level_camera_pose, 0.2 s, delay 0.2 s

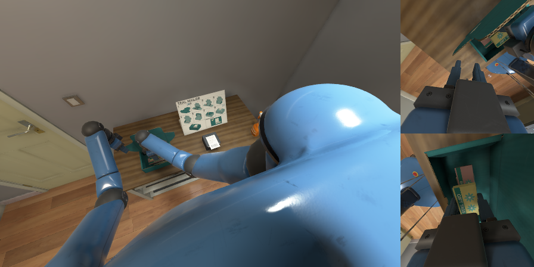R -294 809 357, 0 100 0, -36 0 93, 46. L -441 695 343, 9 99 7, 85 -4 -53, 30. Base. Camera 907, 0 84 54, 100 0 0
R427702339500600500464500593046 L390674336509599507585496447030 B500500500

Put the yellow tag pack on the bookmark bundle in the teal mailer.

R427705340500600500464500593043 L390674336509599507585496448030
